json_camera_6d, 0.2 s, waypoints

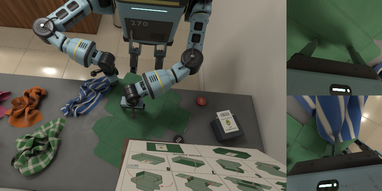R -188 -78 998, -3 43 90, -50 -78 36, 5. L -59 82 940, -3 43 90, -99 -11 2, 100. Base. Camera 896, 3 -44 -90
{"right": {"position": [-0.188, -0.078, 0.998], "rotation": [-0.863, 0.442, -0.244, -0.504, -0.784, 0.361], "gripper": 0.005}, "left": {"position": [-0.059, 0.082, 0.940], "rotation": [-0.104, 0.895, -0.434, -0.994, -0.105, 0.021], "gripper": 0.100}, "base": [0.000, 0.000, 0.000]}

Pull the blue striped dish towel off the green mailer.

{"right": {"position": [-0.208, -0.033, 0.976], "rotation": [-0.752, 0.583, -0.308, -0.659, -0.687, 0.308], "gripper": 0.000}, "left": {"position": [-0.044, 0.107, 0.934], "rotation": [0.091, 0.896, -0.434, -0.996, 0.074, -0.056], "gripper": 0.100}, "base": [-0.001, 0.000, 0.000]}
